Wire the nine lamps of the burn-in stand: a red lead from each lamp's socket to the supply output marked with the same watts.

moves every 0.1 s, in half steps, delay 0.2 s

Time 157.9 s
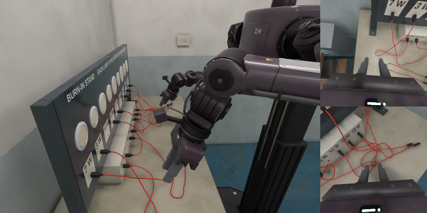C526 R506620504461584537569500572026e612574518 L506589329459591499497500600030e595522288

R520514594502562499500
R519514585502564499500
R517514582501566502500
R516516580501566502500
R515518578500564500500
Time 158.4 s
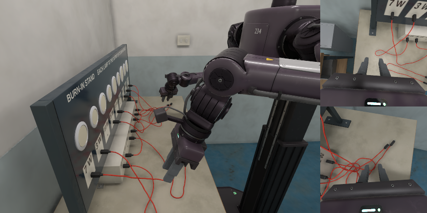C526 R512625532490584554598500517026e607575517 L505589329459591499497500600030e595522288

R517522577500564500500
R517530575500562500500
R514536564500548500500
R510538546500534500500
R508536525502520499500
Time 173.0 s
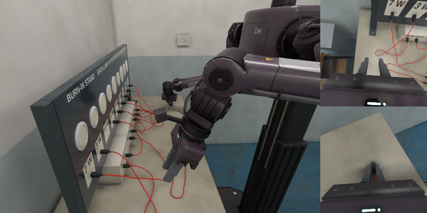C526 R524649563517584551595500469012e600577515 L506589329459591499497500600030e595522288

R501490497500498500500
R503474492500496500500
R506456474500486500500
R507444445500468500500
R507446419500456500500
R505456404500450500500
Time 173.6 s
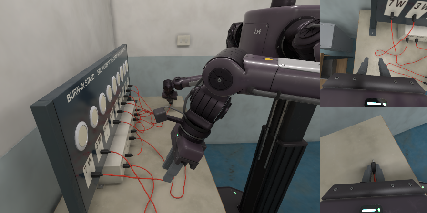C526 R524640557509584553598500482012e608576515 L505589329459591499497500600030e595522288

R502466397500448500500
R499474394500448500500
R495480396500448500500
R493486395500450500500
R492488393498452501500
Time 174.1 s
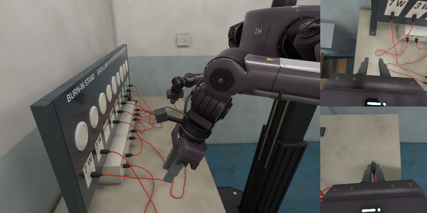C526 R525632531486584553597500525012e620570521 L506589329459591499497500600030e595522288

R490488394498452501500
R487490392500454500500
R486492393500456500500
R481494393498458501500
R479494394498458501500
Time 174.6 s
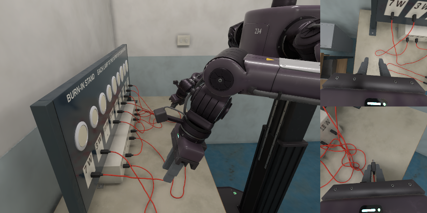C526 R522629502464584541576500565012e611561532 L506589329459591499497500600030e595522288

R476494395500460500500
R474496396500462500500
R471496395498462501500
R469496396498464501500e440526465
R464496398498466501500e442530455
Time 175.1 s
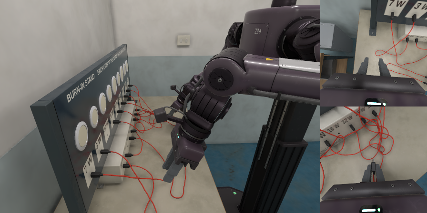C526 R514627470451584523543500590012e592564530 L506589329459591499497500600030e595522288

R459496402498468501500
R457498403500470500500
R452498405500472500500
R445498410498474501500
R438500415498478501500
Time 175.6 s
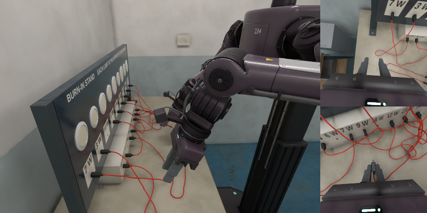C526 R503627445446584509517500599012e577572515 L506589329459591499497500600030e595522288

R431504423500482500500
R422506433500486500500e441502427
R421512451498490501500e443492437
R429524469
R449532487498498501500
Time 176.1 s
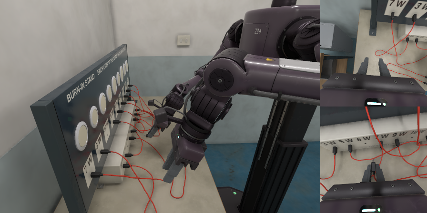C526 R483628423445584500499500600012e563574496 L506589329459591499497500600030e595522288

R471532497
R488528503
R497518503
R502510504
hold
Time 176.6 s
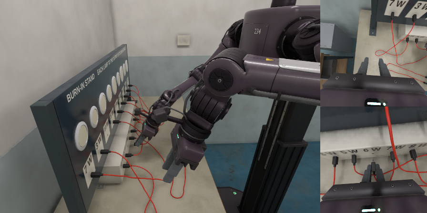C526 R473637420445584498497500600012e558573490 L506589329459591499497500600030e595522288

R502500504
hold
hold
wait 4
R492502501
R480504500501500497500
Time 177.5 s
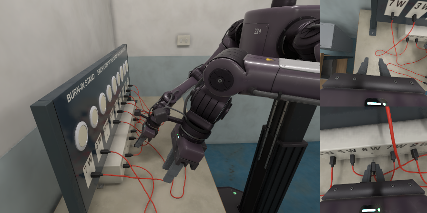C526 R473637420445584498497501600012e558573490 L506589329459591499497500600030e595522288

R476502499
R477498501
R477496501
R477498501
R475500502
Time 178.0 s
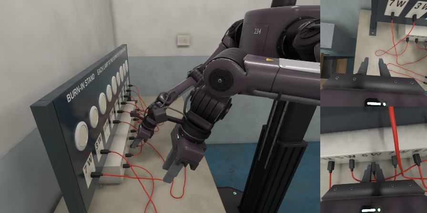C526 R467638419446584499497500600012e555571486 L505589329459591499497500600030e595522288

R473500503
R473500503
R484500503
R493500503
R500500504
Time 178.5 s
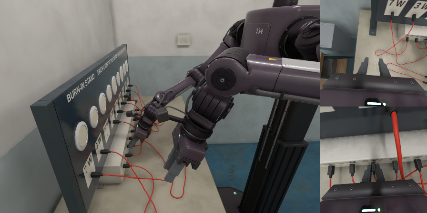C526 R465638419448585499497499600012e553571483 L506589329459591499497500600030e594523288

R502498504
hold
hold
R503496503
R503496503500500500500
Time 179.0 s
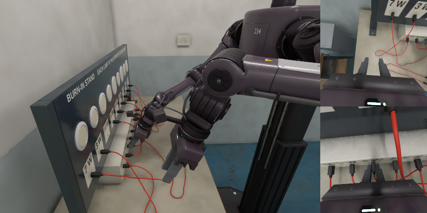C526 R465638419447585499497500600012e554571484 L505589329459591499497500600030e595522288

hold
hold
hold
hold
hold
hold
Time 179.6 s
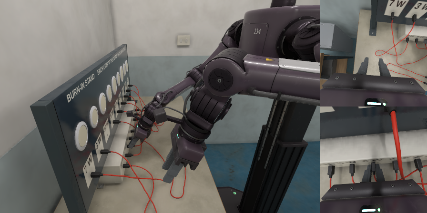C526 R465638419447585498497500600012e554571485 L505589329459591499497500600030e595522288

R503498503500500500514
hold
hold
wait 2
R514490503500504500500
R532480504500508500500
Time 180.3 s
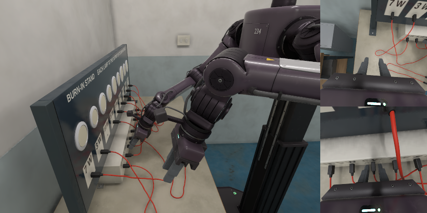C526 R465638420447585499497500600026e554571485 L506589329459591499497500600030e595522288

R564470508500522500500
R597462514499542498500
R614464517498560496500
R611476521498568496500
R603488524500572496500
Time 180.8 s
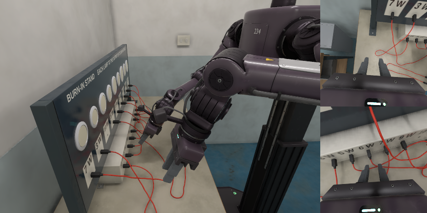C526 R488630422451586516533501594026e563577489 L506589329459591499497500600030e595522288

R595496525500574496500
R588500524498574496500
R584504525499572498500
R581510527499572498500
R574514525497572499500
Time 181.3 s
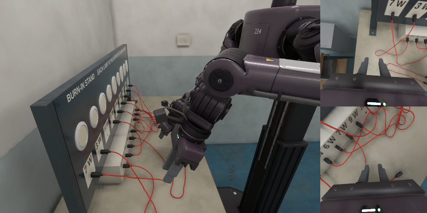C526 R512629429474587541585500552026e568580486 L505589329459591499497500600030e595522288

R558514519497562499500e523514484
R539512514499544498500
R526512511499532498500
R522510510498528501500e518508490
R524510510498528501500e541518479
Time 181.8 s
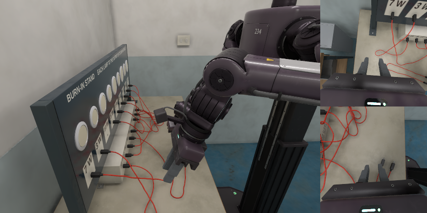C526 R523633432495588547599500511026e573583484 L506589329459591499497500600030e595522288

R524516510498530501500e544518475
R524524510497536499500
R518526507497534499500
R510522504500522500500
R506514504500510500500
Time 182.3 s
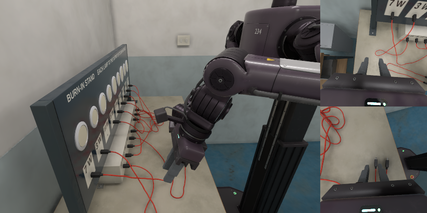C526 R529638434510589544598500480026e582586480 L506589329459591499497500600030e595522288

R501508502
hold
hold
R503498501
hold
R503502503
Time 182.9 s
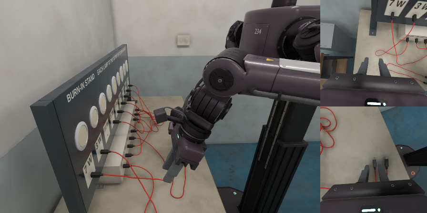C526 R529641435512589544597499476026e582586479 L506589329459591499497500600030e595522288

R505508507501502502500
R506516510
R509526511
R509530511498502501500
R506526508
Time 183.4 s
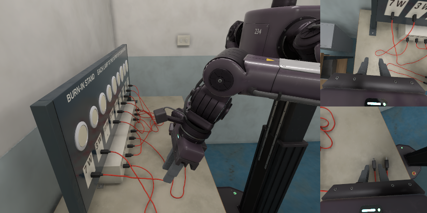C526 R531645436511589544597500475026e583586480 L506589329459591499497500600030e595522288

R505520507
R503512503
R501506502
R501502502
hold
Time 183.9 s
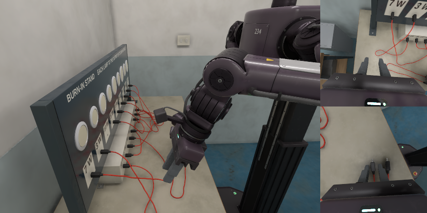C526 R531649437512589544597500474026e584586480 L506589329459591499497500600030e595522288

hold
R503498501500500500474
hold
hold
hold
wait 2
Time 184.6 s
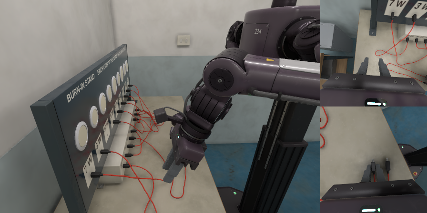C526 R531649437512589544597500474012e584586480 L506589329459591499497500600030e595522288

R501494502
R500476504500496500500
R497456508500488500500
R488432518500466500500
R479418526500446500500
R469424535500436500500
